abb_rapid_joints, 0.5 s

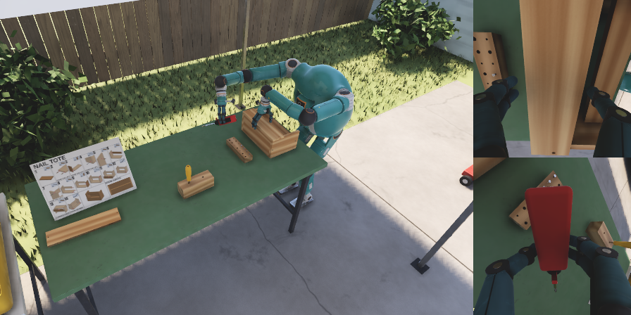R joints 89 47 -37 64 88 -83 -18, 676 -138 186, 20 51 -83, 60 60 52, 35, tips 0 -26 145, 12 27 146, -12 27 147. L joints 110 34 -70 95 93 -94 83, 452 -30 152, 0 0 -100, -100 3 0, 108, tips 0 64 146, 12 -61 147, -12 -62 147. Torso joints 422. Base. Camera 1529 1197 1359, -43 -59 -68, -83 55 5
T_ROB_R: MoveAbsJ [89.5,46.8,-36.7,63.5,87.8,-82.7,-18.3], vmax, fine, tool0;
T_ROB_R: g_MoveTo 35.0;
T_ROB_R: Set_thumb [0.0,-25.5,144.8];
T_ROB_R: Set_index [11.5,26.5,146.5];
T_ROB_R: Set_middle [-11.5,26.6,146.6];
T_ROB_L: MoveAbsJ [110.2,33.9,-70.2,94.5,93.1,-93.6,82.8], vmax, fine, tool0;
T_ROB_L: g_MoveTo 108.4;
T_ROB_L: Set_thumb [0.0,63.8,145.6];
T_ROB_L: Set_index [11.5,-61.4,146.9];
T_ROB_L: Set_middle [-11.5,-61.9,146.8];
Set_torso [422.0];
Set_base [0.0,0.0,0.0];

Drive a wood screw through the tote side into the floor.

T_ROB_R: MoveAbsJ [84.3,46.8,-29.8,69.8,94.1,-78.4,-0.4], vmax, fine, tool0;
T_ROB_R: g_MoveTo 20.5;
T_ROB_R: Set_thumb [0.0,13.5,123.8];
T_ROB_R: Set_index [11.5,-6.7,133.3];
T_ROB_R: Set_middle [-11.5,-7.5,132.6];
T_ROB_L: MoveAbsJ [110.1,33.9,-70.2,94.6,93.1,-93.6,82.9], vmax, fine, tool0;
T_ROB_L: g_MoveTo 109.0;
T_ROB_L: Set_thumb [0.0,64.6,145.5];
T_ROB_L: Set_index [11.5,-61.8,146.9];
T_ROB_L: Set_middle [-11.5,-61.3,146.6];
Set_base [0.0,0.1,0.0];
